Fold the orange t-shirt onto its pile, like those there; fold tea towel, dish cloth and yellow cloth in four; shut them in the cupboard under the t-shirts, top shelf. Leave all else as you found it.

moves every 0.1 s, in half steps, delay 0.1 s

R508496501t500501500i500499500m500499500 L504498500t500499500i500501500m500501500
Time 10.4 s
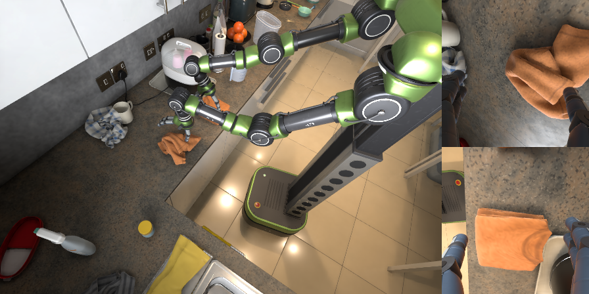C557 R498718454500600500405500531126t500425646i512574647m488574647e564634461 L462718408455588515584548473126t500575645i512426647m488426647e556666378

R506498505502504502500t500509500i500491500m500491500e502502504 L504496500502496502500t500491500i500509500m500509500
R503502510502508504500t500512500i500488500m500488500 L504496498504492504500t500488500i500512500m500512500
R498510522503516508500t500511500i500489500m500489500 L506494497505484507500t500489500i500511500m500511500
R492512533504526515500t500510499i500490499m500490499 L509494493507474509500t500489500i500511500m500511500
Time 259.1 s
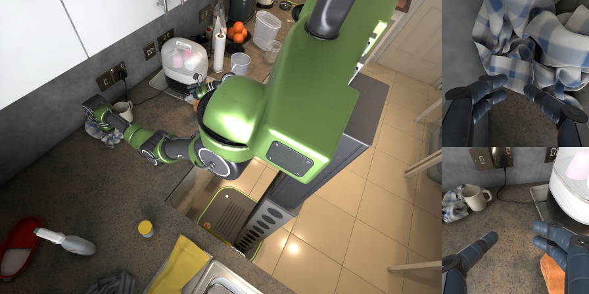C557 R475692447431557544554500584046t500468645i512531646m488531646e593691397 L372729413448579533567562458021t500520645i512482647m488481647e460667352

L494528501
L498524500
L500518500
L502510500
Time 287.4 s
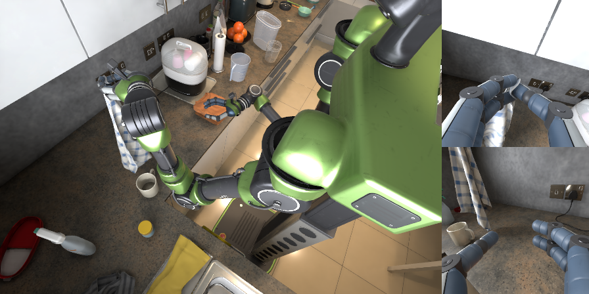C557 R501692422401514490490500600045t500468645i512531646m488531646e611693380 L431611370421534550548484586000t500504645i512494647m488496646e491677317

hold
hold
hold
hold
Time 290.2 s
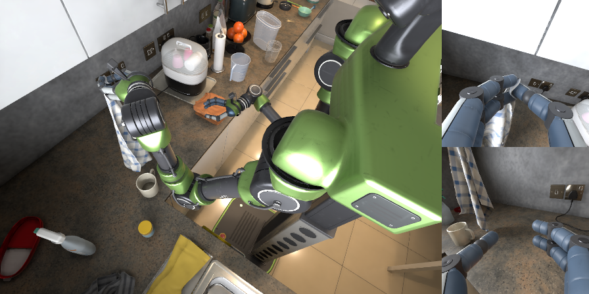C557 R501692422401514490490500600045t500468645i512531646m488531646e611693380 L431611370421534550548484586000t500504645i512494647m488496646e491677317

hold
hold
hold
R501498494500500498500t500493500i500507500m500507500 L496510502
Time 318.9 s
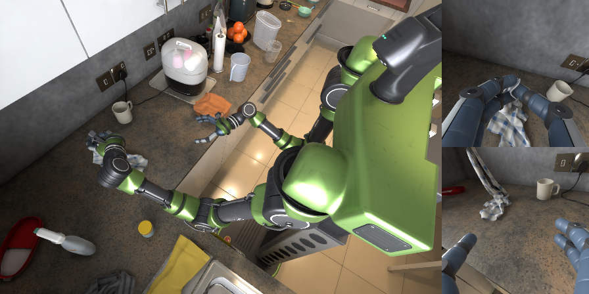C557 R492704402406535503503500600106t500438645i512561647m488561646e619709381 L399675364423542548546484587000t500504645i512494647m488496646e506698304

R504436498e496448502 L504436500e496444502
R504438498e496448504 L504438500e496446502
R502444500e496450502 L504444500e498448502
R502450500e498450502 L502450500e500450500
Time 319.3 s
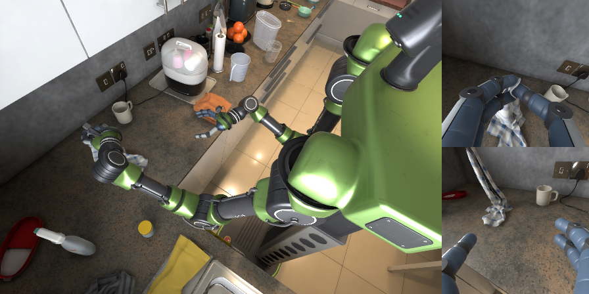C557 R492694402406535503503500600106t500438645i512561647m488561646e619700381 L399665364423542548546484587000t500504645i512494647m488496646e506688304

R502454500e498450500 L502454500e500450500
R502464500e502452498 L502464500e504456498
hold
L504492498
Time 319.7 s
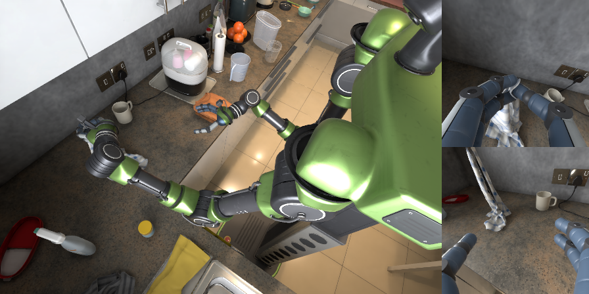C557 R491685402406535503503500600106t500438645i512561647m488561646e619691381 L399657364423543548546484587000t500504645i512494647m488496646e506680304

hold
hold
hold
hold
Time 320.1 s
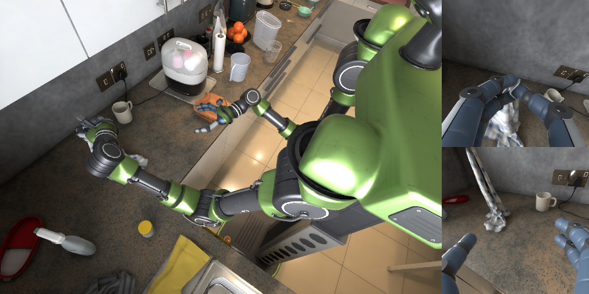C557 R492685402406535503503500600106t500438645i512561647m488561646e619690381 L399656364423543548546484587000t500504645i512494647m488496646e506678304

hold
R506500501t500506500i500495500m500494500 L510490499
R506500501500500502500t500513500i500488500m500488500 L520482500500500502500
R510502503500498504500t500513500i500488500m500487500 L532470502
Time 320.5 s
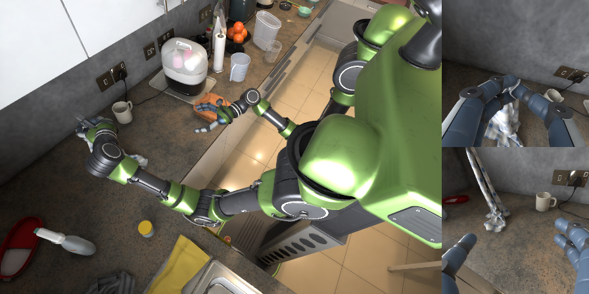C557 R492685402406535503503500600103t500439645i512560647m488560646e619690381 L399656364423542548546484587000t500504645i512494647m488496646e506678304

R512504503t500513500i500488500m500487500 L542460503500502504500
R514504504500498504500t500513500i500488500m500487500 L548452503499502506500
R512504503502498504500t500513500i500488500m500488500 L550450503
R512504503501498506500t500506500i500488500m500490500 L550452503500502504500
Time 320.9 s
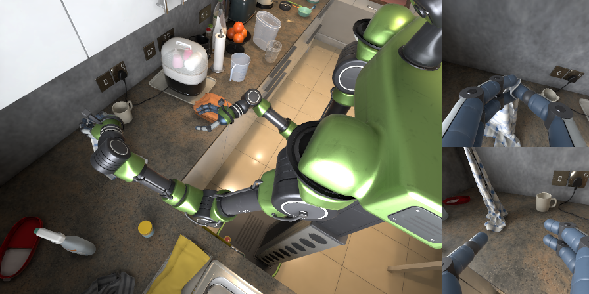C557 R493686402406533502502500600071t500456645i512545647m488543646e621689380 L405650364423541549547485587000t500504645i512494647m488496646e508679304

R511504505t500508499i500494499 L548452503500502504500
R511504505499498506500t500503500i500498500m500498500 L548452503499502506500
R512506503t500507499i500495499m500495499 L548452503
R512506501499498506500t500516497i500487498m500487498 L548450503499502506500
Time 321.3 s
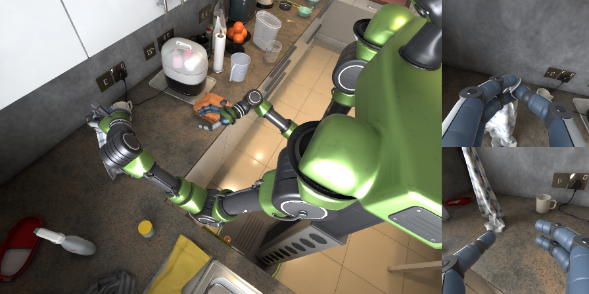C557 R495686403405530501501500600052t500466645i512535646m488534646e622689379 L414642365422539549548487587000t500504645i512494647m488496646e510680304

R512506501499498506500t500503500i500497500m500497500 L548448503497502506500
R510506501499496506500t500495501i500503501m500503501 L546448503497502508500
R508508499501496506500 L546448505497502508500
R508508499501496506500 L544448505499502508500
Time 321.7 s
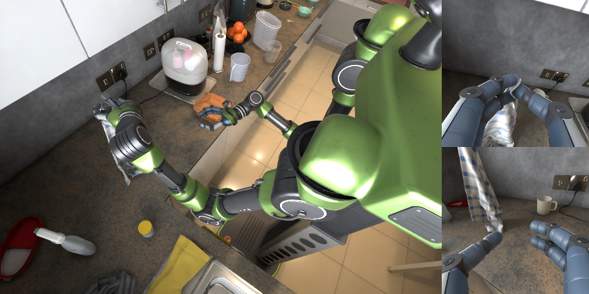C557 R496688404404527499500500600041t500472644i512529646m488529646e623689378 L422633366421537549549490586000t500504645i512494647m488496646e510680306

R508510497499496506500 L544448503499502508500
R508510497499494506500 L544448503497502508500
R508510497499494508500 L544448503497502508500
R508512497499494508500 L542446505497502508500
